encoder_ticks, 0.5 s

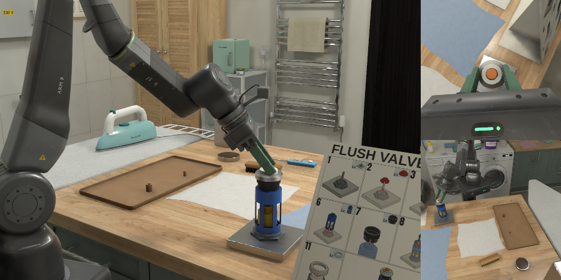R joints 36 25 106 -49 29 -101, 401 -399 1047, 16 -57 -81, -96 -27 0, 45. Torso joints 472. Base. Camera -639 -662 1395, 90 35 -26, 36 -93 -1
2455,2334,3250,1485,2377,895,45,472,0,0,2048

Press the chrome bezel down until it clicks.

2453,2332,3235,1545,2394,840,45,472,0,0,2048
